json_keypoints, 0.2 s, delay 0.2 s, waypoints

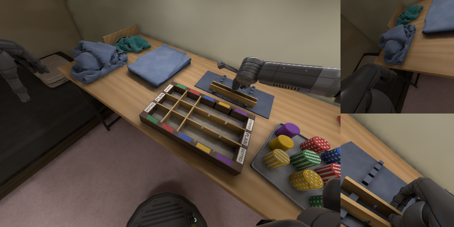R 568 -442 41, 7 -7 -99, 69 -71 10, 8, tips 15 36 125, 23 58 126, 6 58 125, -10 40 66, -21 39 60. L 497 284 237, 0 0 -100, -100 0 0, 96, tips 15 12 123, 21 -106 124, 4 -106 125, -13 -107 122, -28 -104 102. Base. Head -11 43. Camera 153 -17 469, 60 -14 -79, -19 -98 3
{"right": {"points": [559.4, -432.9, 160.0, 558.2, -431.8, 39.2, 577.3, -451.5, 42.0], "thumb": [15.2, 35.5, 124.6], "index": [23.3, 57.9, 125.6], "middle": [6.2, 58.3, 125.3], "ring": [-9.7, 40.3, 66.1], "little": [-20.8, 38.9, 59.5]}, "left": {"points": [497.0, 284.0, 357.1, 438.9, 283.9, 237.1, 554.9, 283.9, 237.0], "thumb": [15.1, 12.0, 123.1], "index": [21.1, -105.7, 124.2], "middle": [4.0, -106.2, 125.3], "ring": [-12.5, -106.9, 121.5], "little": [-28.1, -104.4, 102.2]}, "base": [0.0, 0.0, 0.000], "head": [-0.197, 0.753]}

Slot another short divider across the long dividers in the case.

{"right": {"points": [558.8, -432.1, 157.4, 560.5, -434.0, 37.0, 574.5, -448.1, 39.1], "thumb": [15.6, 42.5, 123.1], "index": [23.1, 52.7, 124.6], "middle": [6.2, 54.2, 125.0], "ring": [-9.8, 40.8, 65.8], "little": [-21.4, 38.8, 59.6]}, "left": {"points": [497.0, 284.6, 356.5, 438.9, 284.4, 236.5, 554.9, 284.5, 236.4]}, "base": [-0.2, 0.0, 0.001]}
